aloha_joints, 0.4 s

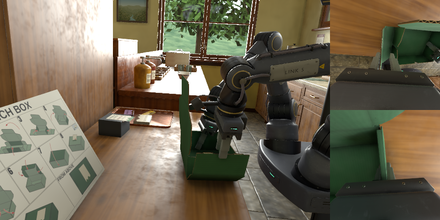R joints -50 41 -24 104 -18 32 41, 471 -3 20, 31 2 -95, 5 -100 -1, 9. L joints 36 18 32 87 -16 77 0, 449 312 144, 1 -24 -97, 5 -97 24, 28. Torso joints 395. Base. Camera 604 945 419, 1 -97 -26, -100 -3 5
[0.632, 0.307, 0.554, 1.517, -0.271, 1.351, 0.009, 0.25, -0.867, 0.722, -0.421, 1.814, -0.311, 0.564, 0.709, 0.08, 0.395, 0.000, 0.000, 0.000]

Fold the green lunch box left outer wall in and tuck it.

[0.823, 0.376, 0.546, 1.371, -0.250, 1.418, -0.228, 0.00, -0.891, 0.744, -0.449, 1.837, -0.326, 0.505, 0.748, 0.00, 0.394, 0.000, 0.000, 0.000]
